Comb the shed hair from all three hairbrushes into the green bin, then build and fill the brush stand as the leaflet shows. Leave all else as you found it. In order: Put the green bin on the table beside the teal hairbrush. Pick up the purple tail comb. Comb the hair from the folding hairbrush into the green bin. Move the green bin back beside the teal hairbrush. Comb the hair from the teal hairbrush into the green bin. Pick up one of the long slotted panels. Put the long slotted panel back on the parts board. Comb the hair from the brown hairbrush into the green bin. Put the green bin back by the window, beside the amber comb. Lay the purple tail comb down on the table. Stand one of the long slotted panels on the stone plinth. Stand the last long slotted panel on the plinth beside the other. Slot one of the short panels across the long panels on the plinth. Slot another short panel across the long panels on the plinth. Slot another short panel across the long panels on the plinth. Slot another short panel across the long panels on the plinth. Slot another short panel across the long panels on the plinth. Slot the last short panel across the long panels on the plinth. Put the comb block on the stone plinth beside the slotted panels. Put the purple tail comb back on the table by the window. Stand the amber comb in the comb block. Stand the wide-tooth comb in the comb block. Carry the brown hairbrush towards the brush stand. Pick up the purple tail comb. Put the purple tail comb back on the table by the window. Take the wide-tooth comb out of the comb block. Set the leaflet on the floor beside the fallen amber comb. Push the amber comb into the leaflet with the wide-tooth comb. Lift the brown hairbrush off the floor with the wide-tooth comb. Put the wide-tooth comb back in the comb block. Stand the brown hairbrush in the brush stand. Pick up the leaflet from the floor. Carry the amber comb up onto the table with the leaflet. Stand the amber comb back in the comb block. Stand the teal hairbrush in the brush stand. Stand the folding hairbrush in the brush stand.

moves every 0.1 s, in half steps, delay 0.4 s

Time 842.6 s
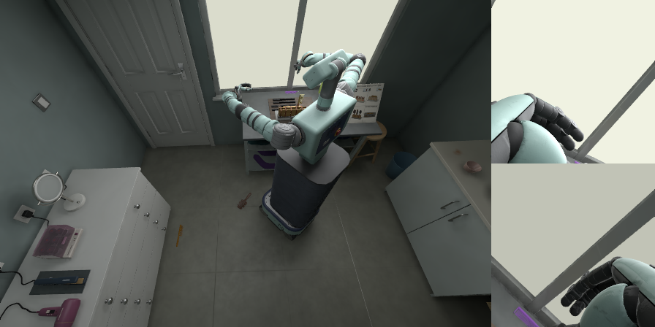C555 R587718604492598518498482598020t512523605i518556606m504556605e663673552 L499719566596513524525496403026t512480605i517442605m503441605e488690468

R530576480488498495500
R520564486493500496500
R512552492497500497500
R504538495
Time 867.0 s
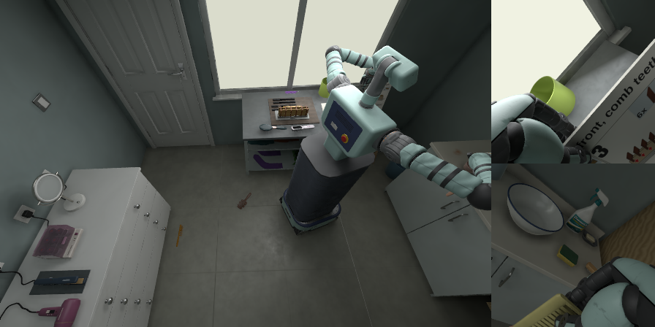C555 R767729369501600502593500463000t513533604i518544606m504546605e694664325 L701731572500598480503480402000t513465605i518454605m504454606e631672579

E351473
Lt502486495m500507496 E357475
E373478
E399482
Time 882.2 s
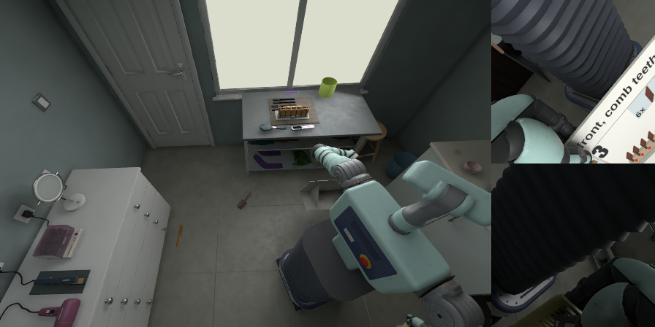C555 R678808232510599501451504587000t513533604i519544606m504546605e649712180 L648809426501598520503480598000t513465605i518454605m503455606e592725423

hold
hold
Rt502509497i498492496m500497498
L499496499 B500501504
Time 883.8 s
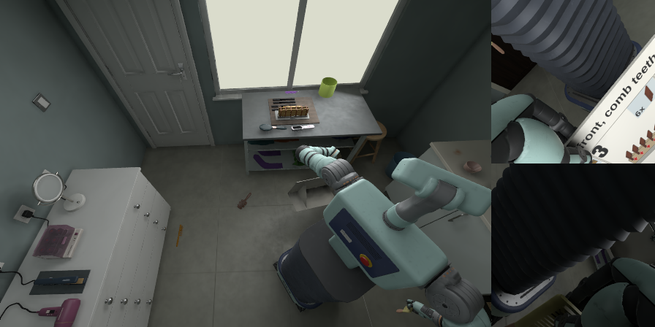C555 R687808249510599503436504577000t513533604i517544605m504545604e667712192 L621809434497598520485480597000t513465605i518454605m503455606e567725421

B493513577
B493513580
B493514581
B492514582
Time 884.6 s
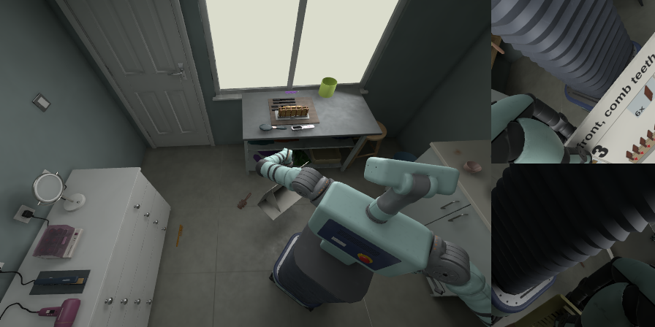C555 R692808293508599507409504542000t513533604i517544605m504545604e700712233 L554809432489598517445480581000t513465605i518454605m503455606e510725397

B493514578
B493513575
B493512572
B494512568
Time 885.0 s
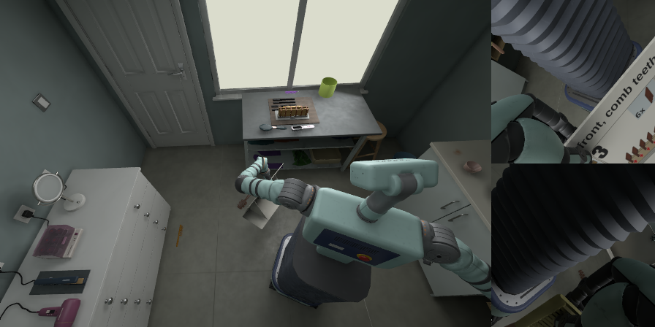C555 R687808318506599509402504518000t513533604i517544605m504545604e709712262 L518809418485598514427480565000t513465605i518454605m503455606e485725372

B495511564
B495510559
Rt501509497i500493497m500498499 B495509554
B496508548
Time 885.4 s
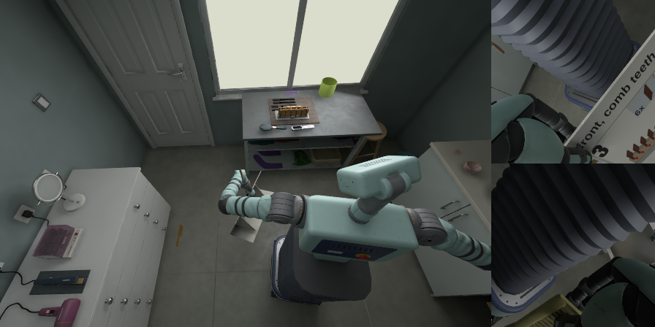C555 R676808339504599510400504494000t513533604i517544605m504545604e711712290 L489810397482598510414480546000t513465605i518454605m503455606e467725345

B496507541
B497506534
Lt501485494 B498505528
B498504522
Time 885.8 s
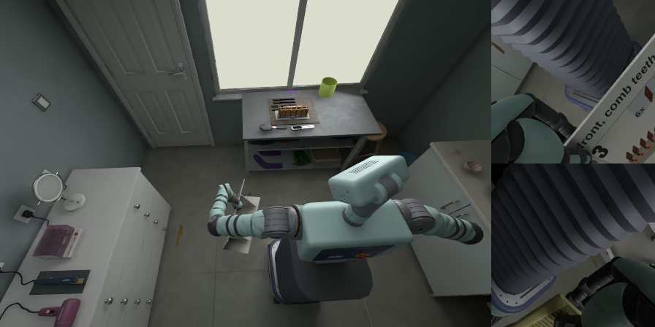C555 R665808353502599510403504476000t513533604i518544605m504545604e708712311 L470810376481598506407480529000t513465605i518454605m503455606e458725321

L502496501 B499503514
B500501506
B501501504
B503502508
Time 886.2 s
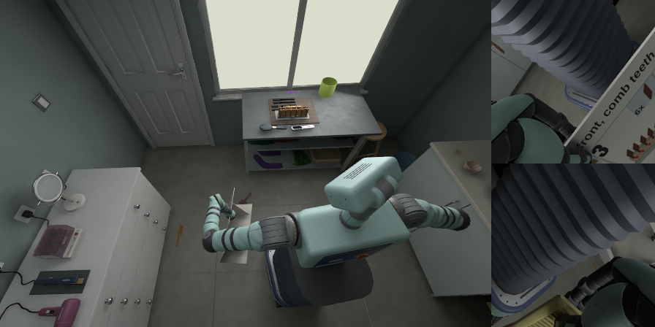C555 R657808361501599510406504466000t513533604i518544605m504546605e704712324 L461809362480598504404480519000t513465605i518454605m503455606e455725306

B507504516
B510507524
B513509531
B516511538
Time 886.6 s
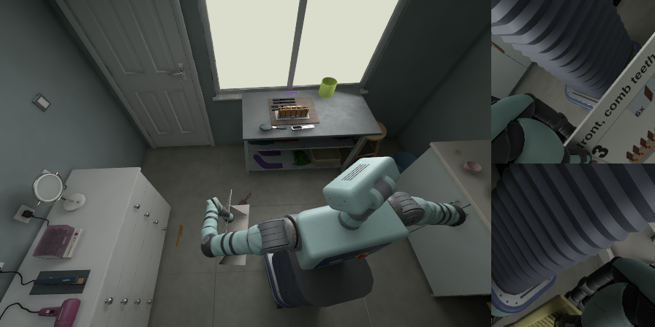C555 R654808363500599511407504463000t513533604i518544605m504546605e703712328 L458809358480598504403480516000t513465605i518454605m503455606e454725302

B519513545
B521516552
B523518558
B525519563
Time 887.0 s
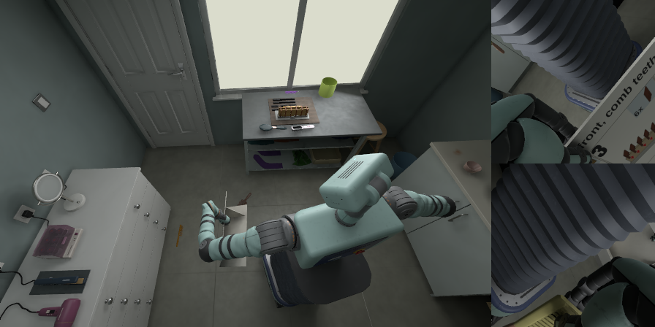C555 R647808372499599511410504457000t513533604i518544605m504546605e697712340 L452809353480598502403479509000t513465605i518454605m503455606e451725297

B527520568
B529522572
B530523575
B531524579
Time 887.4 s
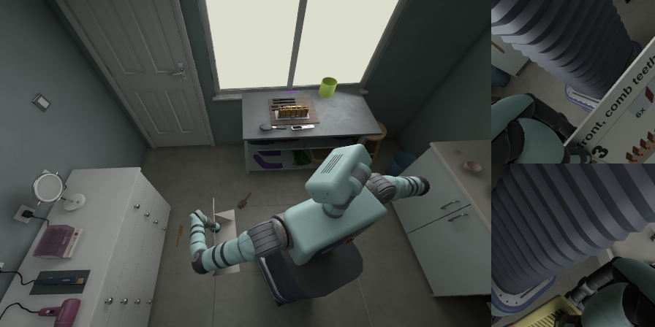C555 R627808389498599510418504443000t513533604i518544605m504546605e682712365 L437809341479598499402479494000t513465605i518454605m503455606e445725285

B532525581
B533525581
B533525582
B532525582
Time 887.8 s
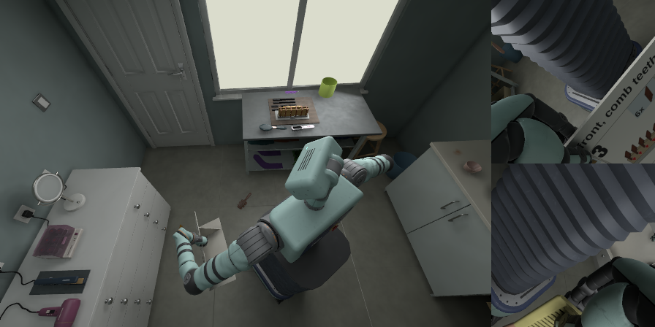C555 R596808408496599509432504427000t513533604i518544605m504546605e655712397 L421809320480598495406479473000t513465605i518454605m503455606e441725267

B532525581
B532525579
B530524577
B529522574
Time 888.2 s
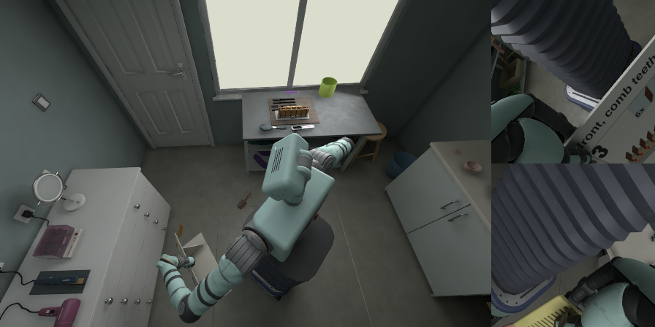C555 R555808421494599508453504412000t513533604i518544605m504546605e615712425 L408809292482598490416480450000t513465605i518454605m503455606e441725246

B528521570
B526520566
B524518560
B523516555
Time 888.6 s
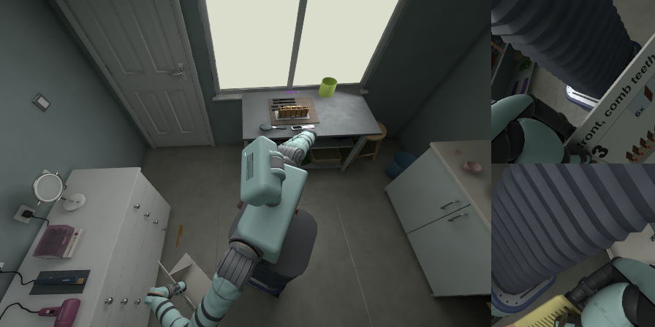C555 R514808424492599506475504403000t513533604i518544605m504546605e572712441 L402809262485598486430480431000t513465605i518454605m503455606e445725226

B520515549
B517513542
B514510535
B511508528
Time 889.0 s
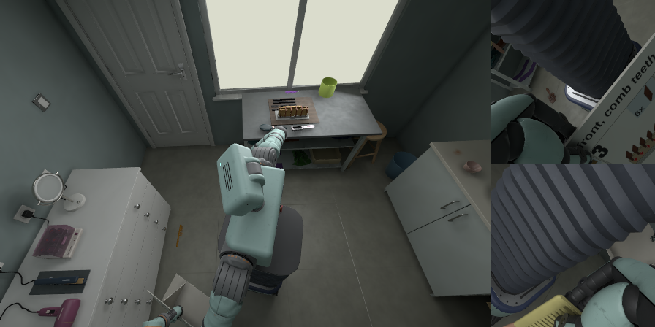C555 R481808418491599505495504400000t513533604i518544605m504546605e533712447 L404810237488598483445480419000t513465605i518454605m503455606e453725210

B508506520
B505503512
B503501506
B507500506
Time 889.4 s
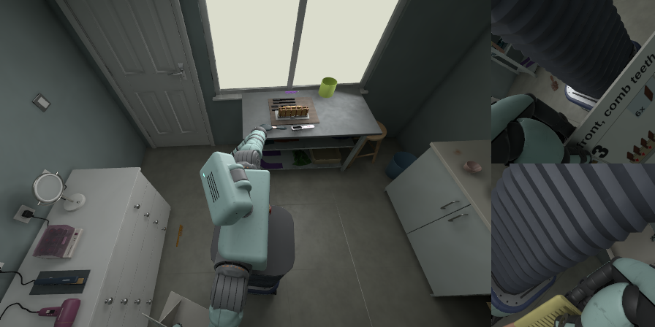C555 R459808410490599503509504400000t513533604i518544605m504546605e508712446 L407810221491598482457480412000t513465605i518454605m503455606e460725201

B517499512
Lt500485494i499509496m501506496 B528499521
B539500530
B549500537
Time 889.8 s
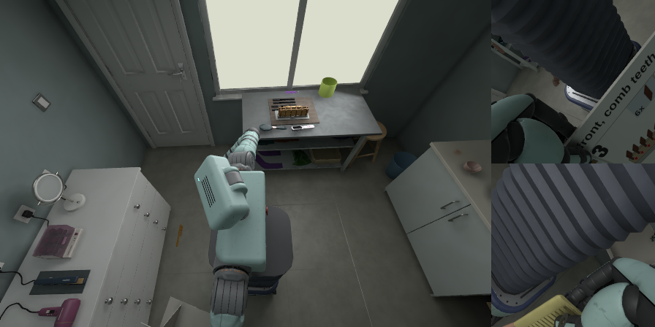C555 R453808407490599503513504401000t513533604i518544605m504546605e499712445 L409810216492598482461480410000t513465605i518454605m503455606e462725198

B556500543
B561500547
B564500549
B564500550
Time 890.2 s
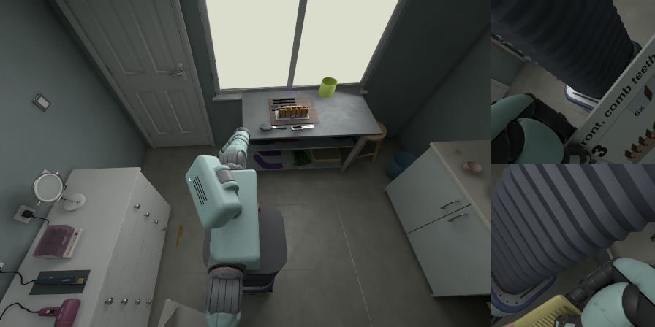C555 R437808406489599502519504402000t513533604i518544605m504546605e480712446 L405809212492598481466479408000t512465605i517454605m504455605e458725198

B562500548
B557500544
B550500539
B542500533
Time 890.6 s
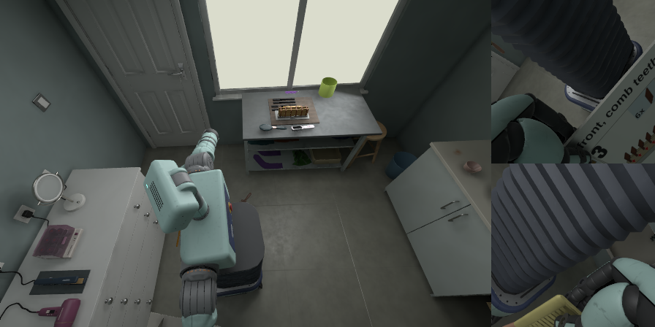C555 R398808398490599501533504406000t513533604i518544605m504546605e436712445 L393809202495598480479479404000t512465605i517454605m504455605e449725195

B532499525
Rt501510497m500498500 B520499515
B508500506
hold
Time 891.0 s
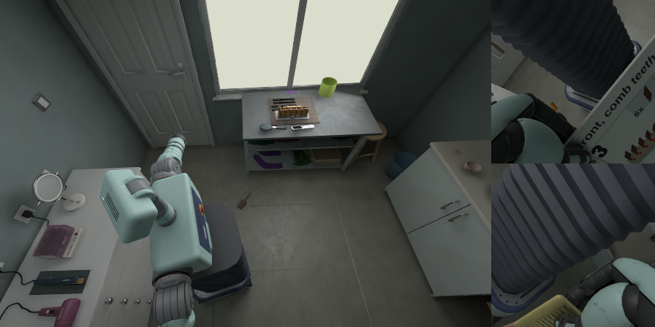C555 R362808385490599499545504411000t513533604i518544605m504546605e394712437 L384810190499598480492480402000t512465605i517454605m504455605e441725191

hold
hold
hold
hold
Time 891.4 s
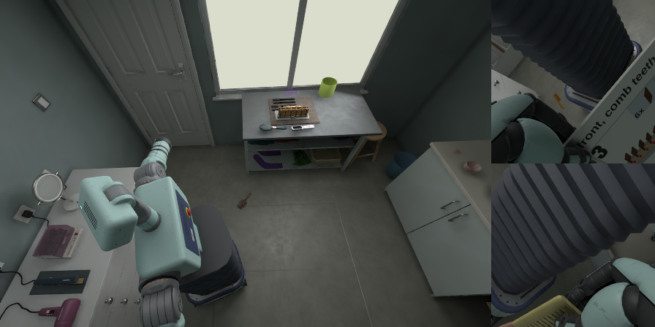C555 R349808379490599499550504413000t512533604i518544605m503546605e378711432 L381810186500598480498480402000t512465605i517454605m504455605e438725189

hold
hold
hold
E498500
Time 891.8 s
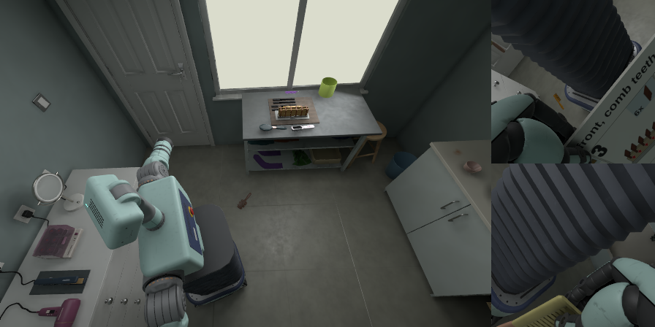C555 R350808380489599499550504413000t512533604i518544605m503546606e378712432 L382809186499598480498480402000t512465605i517454605m504455605e438725189

E484502
Lm500505498 E458507
E425513
E394518
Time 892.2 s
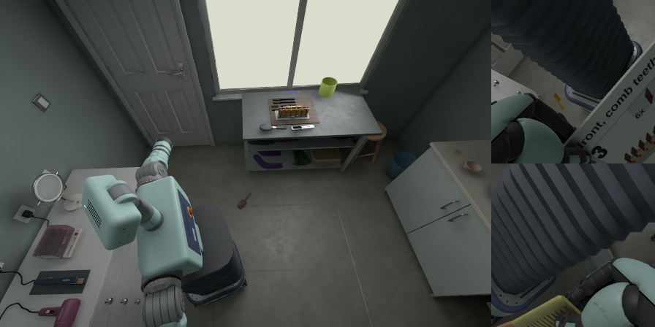C555 R350808379490599499550504413000t512533604i518544605m503546606e378712432 L382809186499598480498480402000t512465605i517454605m504455605e438725189

Ri499493498m500497498 E370522
E356525
E353525
E361524
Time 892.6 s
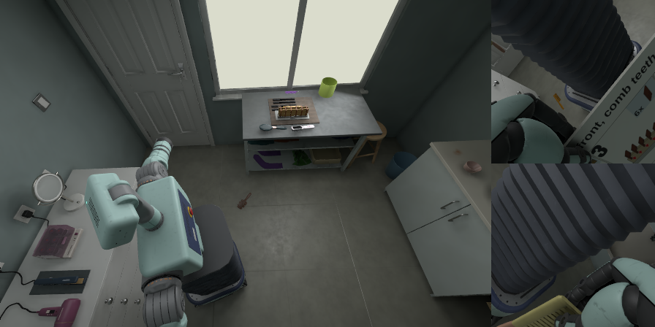C555 R350808379490599499550504413000t512533604i518544605m503546606e378712432 L382810186499598480498480402000t512465605i517454605m504455605e438725189

E381520
E410516
E445510
hold
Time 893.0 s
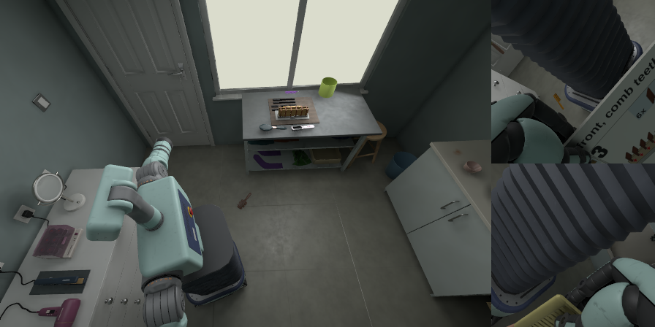C555 R350808380490599499550504413000t512533604i518544606m503546605e378712432 L382809186499598480498480402000t512465605i517454605m504454606e438725189

Lt502486495m500506497
hold
hold
hold
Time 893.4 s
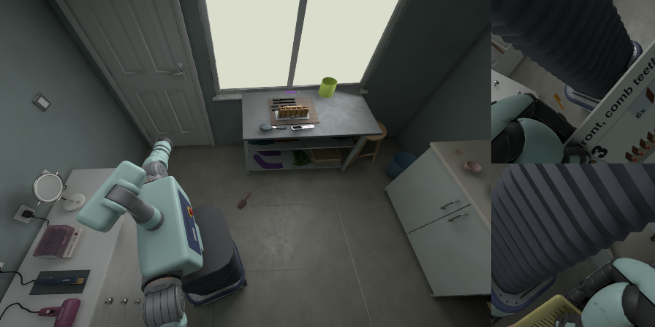C555 R350808380490599499550504413000t512533604i518544606m503546605e378712432 L382809186499598480498480402000t512465605i517454605m504454605e438725189

hold
hold
R500500500 L501500502
R500508500e500510500 L501506502e497504495
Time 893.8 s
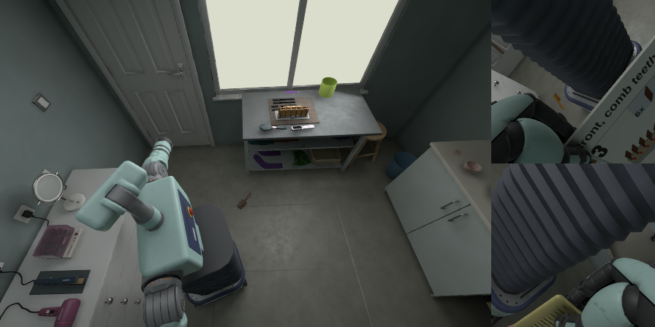C555 R350808380490599499550504413000t512533604i518544606m503546605e378712432 L382809186499598480498480402000t512465605i517454605m504455605e438725189

R503516501e502520499 L502514499e498510492
R503522501e501526502 L502520499e498518492
R500528500e498530501 L500526500e498524490
R500536500500500500500e497536499 L501534502e498532490
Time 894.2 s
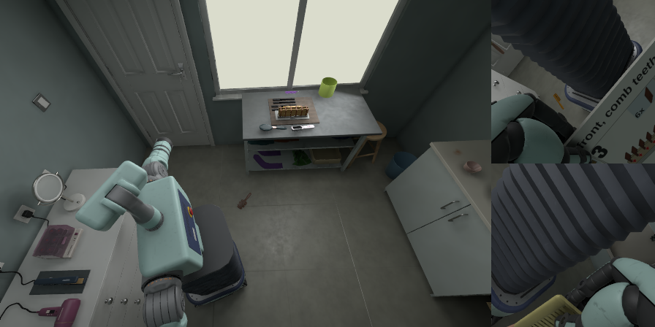C555 R350808379490599499550504413000t512533604i518544606m503546605e378712432 L382810186499598480498480402000t513465605i517454605m504455605e438725190

R501542502e497542499 L500540500e497536493
R501546502e498546496 L500546500500500500500e493538494
R501544502e498544496 L503542501e495538494
R501538502e497538499 L503536501e498534492
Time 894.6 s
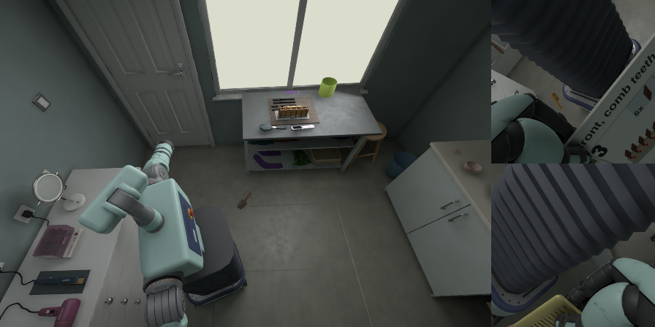C555 R350814380490599499550504413000t512533604i518544606m503546605e378718432 L382816186499598480498480402000t513465605i517454605m504455605e437729188

R502538499500500500500e496538500 L503536501e497534493
R503536501e496536500 L501534502e497534493
R501536502e496534500 L500534500500500500500e498534492
R501538502e496536500 L502536499e498536492
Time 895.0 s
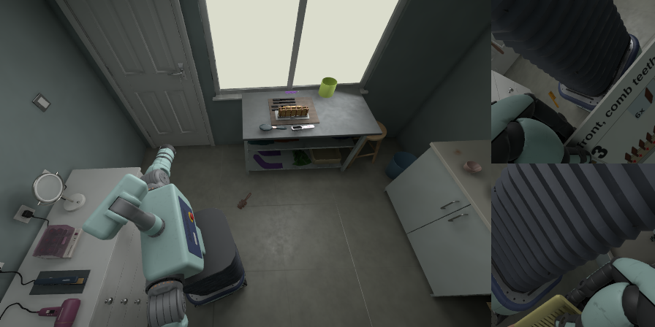C555 R350825380490599499550504413000t512533604i518544606m503546605e378727431 L382826186500598480497480402000t513465605i517454605m504455605e436737187

R503536501e496536500 L503534501e498534492
R502534499e494534501 L503532501e498532492
R502534499500500500500e493534499 L503532501500500500500e498532492
R503534501e494534501 L501534502e496534491
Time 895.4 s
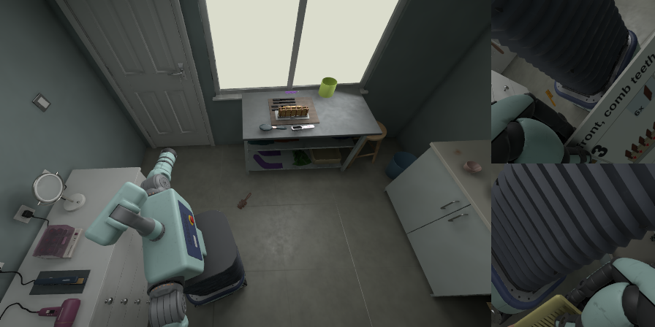C555 R350833380490600499550504413000t512533604i518544606m503546605e377735431 L382835186500598480497480402000t513465605i517454605m504455605e435745185

R501538502e495536498 L501538502e496536491
R501540502e493538499 L501538502e496536491
R503538501e493536499 L502534499e498534490
R503536501500500500500e493534499 L503534501e498534490
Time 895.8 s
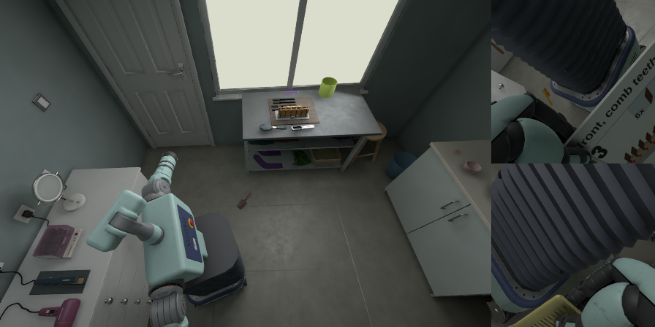C555 R350842380490600499550504413000t512533604i518544606m503546605e376743431 L382844186500598480497480402000t513465605i517454605m504455605e435753184

R502540499e492538497 L503538501500500500500e496536491
R500540500e492538497 L502538499e494536492
R501536502e493534499 L500536500e496534491
R503534501e491532500 L501534502e496534491
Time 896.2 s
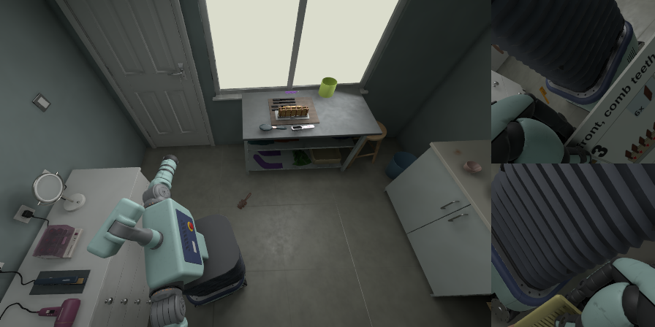C555 R350851380491600499550504413000t512533604i518544606m503546605e374751431 L382853186500598480497480402000t513465605i517454605m504455605e435760182

R503536501500500500500e491534500 L503532501e495532489
R501538502e490536498 L501534502e495534489
R501540502e490538498 L503538501e493536490
R502540499e490538498 L502538499e493536490
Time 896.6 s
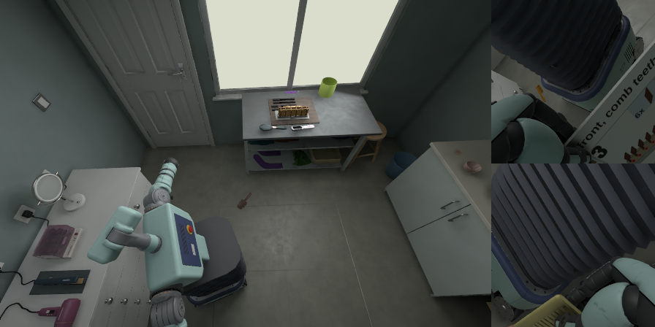C555 R350860380491600499550504413000t512533604i518544606m503546605e373759431 L382862186500598480497480402000t513465605i517454605m504455605e434768180

R502538499e490536498 L500536500502500499500e493534488
R501540502e490538498 L501538502e491536489
R500540500e489538496 L501538502e491534489
R502540499e489536496 L502538499e491532489
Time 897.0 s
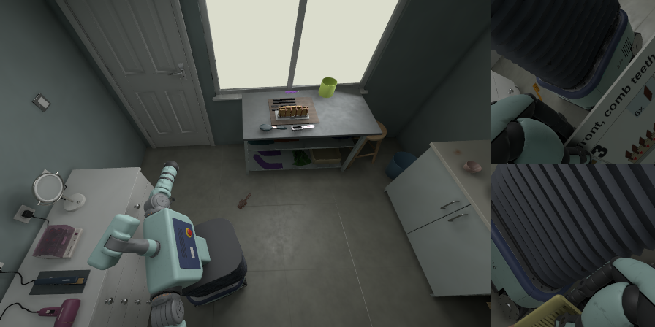C555 R350869380491600500550504413000t512533604i518544606m503546605e371766430 L383871186500598480497480402000t513465605i517454605m504455605e433775178

R500536500e490534498 L500534500e491530489
R501538502e492536497 L501534502e491530489
R501538502e491536495 L500536500e488528488
R500536500t502510496i499492496m500498499e491534495 L500534500499500503500e488526487
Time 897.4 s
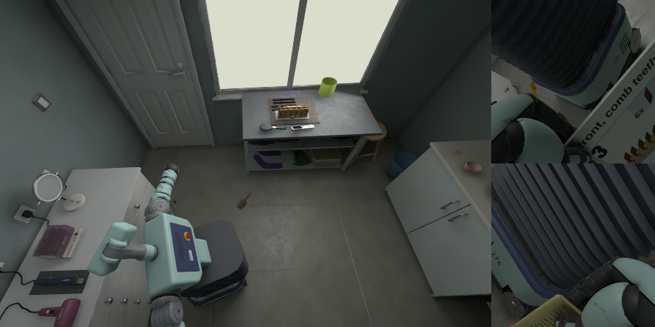C555 R350878380491600500550504413000t512533604i518544606m503546605e369774430 L383880186501598480497480402000t513465605i517454605m504455605e431783175

R500530500499500503500e492528497 L500528500e488520486
R500524500e494524496 L500520500e486514486
R500516500 L498512501e488512492
R500510500 L500506500e492504495
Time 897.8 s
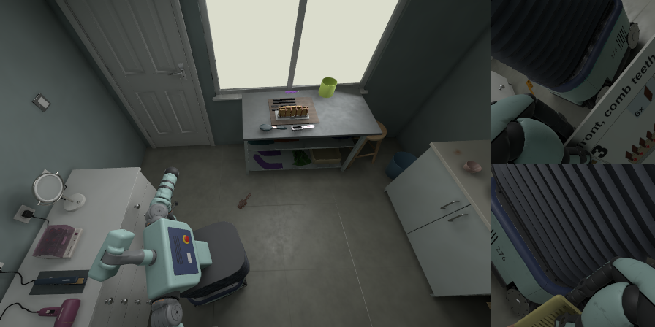C555 R350887380491600500550504413000t512533604i518544606m503546605e367782429 L382889186501598480497480402000t513465605i517454605m504455605e429789172

Re507514497 L502500499
hold
hold
L501498502
